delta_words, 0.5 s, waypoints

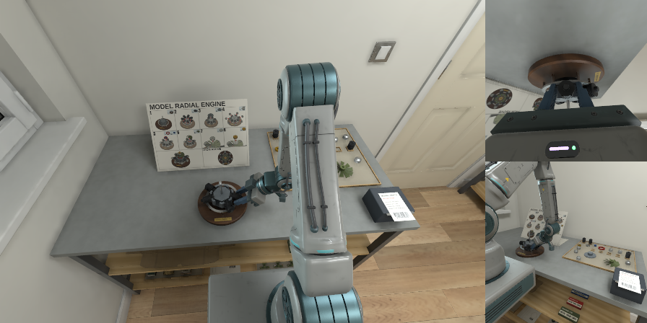R -15 710 456, -70 71 9, -14 0 -99, 37. Base. Head -5 48. Camera 768, 0 74 67, 100 0 0

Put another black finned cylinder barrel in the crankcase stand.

R right 31 up 32 away 9 tipnear 1 ccw 4 tipright 5 open 4 B500500500
